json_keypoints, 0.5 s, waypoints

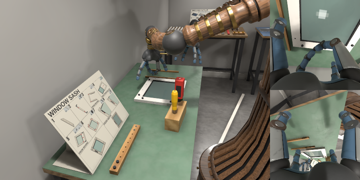R 418 -483 79, 12 32 -94, -42 87 25, 195, tips 0 -109 179, 110 0 179, 0 110 179, -110 0 179. L 656 -132 100, -1 1 -100, -72 69 1, 7, tips 0 13 162, 121 0 174, 0 -13 162, -121 0 174. Base. Camera 442 1147 653, 23 -86 -46, -97 -23 -6
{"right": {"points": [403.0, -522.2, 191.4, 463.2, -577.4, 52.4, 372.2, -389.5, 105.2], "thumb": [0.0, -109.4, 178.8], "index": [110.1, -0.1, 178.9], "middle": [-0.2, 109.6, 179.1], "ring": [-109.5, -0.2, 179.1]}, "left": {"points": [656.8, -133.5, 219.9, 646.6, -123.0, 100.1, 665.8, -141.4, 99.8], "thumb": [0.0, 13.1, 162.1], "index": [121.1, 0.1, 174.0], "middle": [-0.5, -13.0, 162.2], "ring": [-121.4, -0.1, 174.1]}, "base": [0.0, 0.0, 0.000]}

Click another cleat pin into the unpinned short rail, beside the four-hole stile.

{"right": {"points": [403.4, -521.6, 191.7, 463.1, -577.2, 52.6, 372.4, -389.1, 105.3], "index": [109.9, -0.1, 179.0], "middle": [-0.2, 109.3, 179.3], "ring": [-109.3, -0.2, 179.1]}, "left": {"points": [652.0, -227.0, 177.8, 645.5, -220.0, 57.8, 659.5, -234.3, 57.8], "thumb": [0.0, 11.2, 160.8], "index": [122.1, 0.1, 173.7], "middle": [-0.7, -9.0, 159.2], "ring": [-121.8, -0.1, 174.5]}, "base": [-0.2, -0.1, -0.001]}
